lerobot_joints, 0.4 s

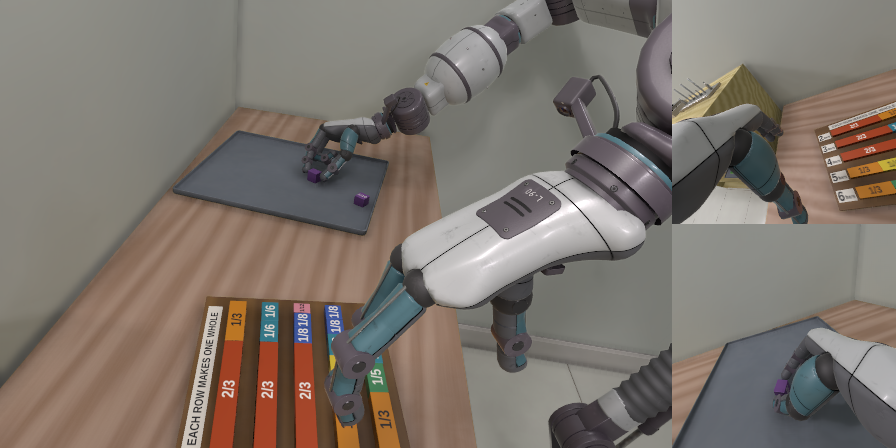R joints 90 91 -106 105 -21 -17 171, 618 -583 30, 51 49 -71, 70 -72 0, 16, tips 21 32 154, 23 84 155, 8 54 92. L joints 83 57 -51 128 48 -96 66, 650 233 262, 0 0 -100, -98 -18 0, 119, tips 22 14 152, 30 -130 154, 6 -130 154. Torso joints 469. Base. Camera 799 489 543, -19 -84 -51, -98 15 13
{"right_j1.pos": 89.7, "right_j2.pos": 91.4, "right_j3.pos": -105.8, "right_j4.pos": 105.3, "right_j5.pos": -21.3, "right_j6.pos": -17.1, "right_j7.pos": 170.7, "right_grip.pos": 14, "right_thumb_x.pos": 21.2, "right_thumb_y.pos": 32.3, "right_thumb_z.pos": 153.6, "right_index_x.pos": 22.9, "right_index_y.pos": 84.3, "right_index_z.pos": 155.4, "right_middle_x.pos": 8.5, "right_middle_y.pos": 54.0, "right_middle_z.pos": 92.3, "left_j1.pos": 82.5, "left_j2.pos": 56.7, "left_j3.pos": -51.1, "left_j4.pos": 128.0, "left_j5.pos": 47.8, "left_j6.pos": -96.3, "left_j7.pos": 66.4, "left_grip.pos": 100, "left_thumb_x.pos": 21.6, "left_thumb_y.pos": 13.6, "left_thumb_z.pos": 151.9, "left_index_x.pos": 29.9, "left_index_y.pos": -129.6, "left_index_z.pos": 153.6, "left_middle_x.pos": 5.8, "left_middle_y.pos": -130.2, "left_middle_z.pos": 154.5, "t1.pos": 469.1, "forward.pos": 0.0, "left.pos": 0.0, "turn_left.pos": 0.0}

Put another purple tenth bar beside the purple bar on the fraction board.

{"right_j1.pos": 89.2, "right_j2.pos": 90.8, "right_j3.pos": -106.2, "right_j4.pos": 104.7, "right_j5.pos": -23.7, "right_j6.pos": -17.5, "right_j7.pos": 173.2, "right_grip.pos": 0, "right_thumb_x.pos": 21.6, "right_thumb_y.pos": 40.3, "right_thumb_z.pos": 152.0, "right_index_x.pos": 23.7, "right_index_y.pos": 74.1, "right_index_z.pos": 153.8, "right_middle_x.pos": 8.4, "right_middle_y.pos": 54.2, "right_middle_z.pos": 91.8, "left_j1.pos": 82.5, "left_j2.pos": 56.7, "left_j3.pos": -51.1, "left_j4.pos": 127.9, "left_j5.pos": 47.8, "left_j6.pos": -96.3, "left_j7.pos": 66.4, "left_grip.pos": 100, "left_thumb_x.pos": 21.6, "left_thumb_y.pos": 13.6, "left_thumb_z.pos": 151.9, "left_index_x.pos": 29.9, "left_index_y.pos": -129.6, "left_index_z.pos": 153.6, "left_middle_x.pos": 5.8, "left_middle_y.pos": -130.2, "left_middle_z.pos": 154.5, "t1.pos": 469.1, "forward.pos": 0.0, "left.pos": 0.0, "turn_left.pos": 0.0}
